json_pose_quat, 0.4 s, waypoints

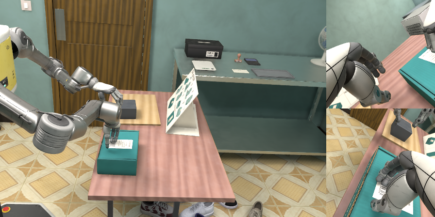R 550 -14 107, -9 -8 -99, 12 99 -9, 40, tips 14 23 134, 25 79 136, 7 78 135, -11 79 131. L 556 201 184, 40 -13 -91, -87 27 -42, 40, tips 14 -23 134, 25 -79 136, 6 -78 136, -12 -79 131. Base. Camera 666 -1244 922, 9 89 -45, 99 -6 8
{"right": {"position": [0.550, -0.014, 0.107], "rotation": [0.040, -0.064, -0.996, 0.042], "gripper": 0.040, "thumb": [0.014, 0.023, 0.134], "index": [0.025, 0.079, 0.136], "middle": [0.007, 0.078, 0.135], "ring": [-0.011, 0.079, 0.131]}, "left": {"position": [0.556, 0.201, 0.184], "rotation": [0.126, -0.578, 0.787, -0.176], "gripper": 0.040, "thumb": [0.014, -0.023, 0.134], "index": [0.025, -0.079, 0.136], "middle": [0.006, -0.078, 0.136], "ring": [-0.012, -0.079, 0.131]}, "base": [0.000, 0.000, 0.000]}

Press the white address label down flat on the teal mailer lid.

{"right": {"position": [0.552, 0.012, 0.101], "rotation": [0.041, -0.064, -0.996, 0.043], "thumb": [0.014, 0.023, 0.135], "middle": [0.007, 0.079, 0.136], "ring": [-0.011, 0.079, 0.132]}, "left": {"position": [0.556, 0.202, 0.183], "ring": [-0.012, -0.079, 0.132]}}
